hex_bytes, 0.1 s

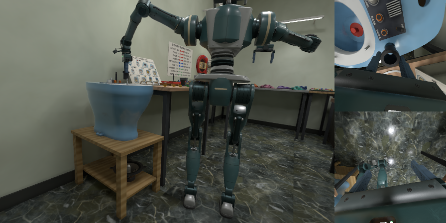R 711 -177 1318, 0 100 -1, 96 0 -27, 110. L -315 -53 1309, 0 100 -1, -39 1 92, 50. Base. Camera 846, 1 18 98, 100 -5 0

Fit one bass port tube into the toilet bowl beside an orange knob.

80080080080080080000080580780D800800800B1A800800800
